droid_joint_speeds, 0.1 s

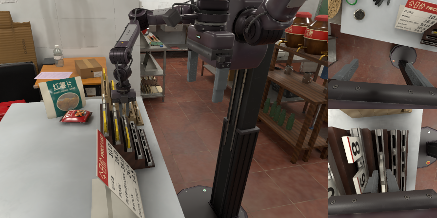R joints 82 31 -111 89 -65 -6 64, 475 -142 176, 0 0 -100, -99 10 0, 19. L joints -3 138 0 101 -75 46 109, 406 454 546, 0 0 -100, 0 -100 0, 110. Torso joints 936. Base. Camera 664 895 743, -31 -83 -46, -94 34 3

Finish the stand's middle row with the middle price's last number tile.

[0.29, 0.49, -0.20, 0.55, 0.04, 0.04, 0.02, 0.83, 0.00, 0.00, 0.00, 0.00, 0.00, 0.00, 0.00, 0.00, -0.001, 0.000, 0.000, 0.00]
